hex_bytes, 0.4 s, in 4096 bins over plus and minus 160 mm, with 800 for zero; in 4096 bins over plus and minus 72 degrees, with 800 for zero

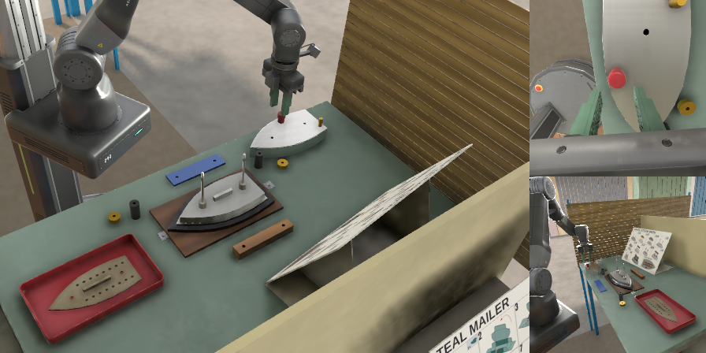R 106 946 1232, 0 100 0, 60 0 -80, 36. Base. Camera 1036, 5 70 71, 100 -7 0

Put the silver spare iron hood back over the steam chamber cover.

8357FE885800800800ACB800800800
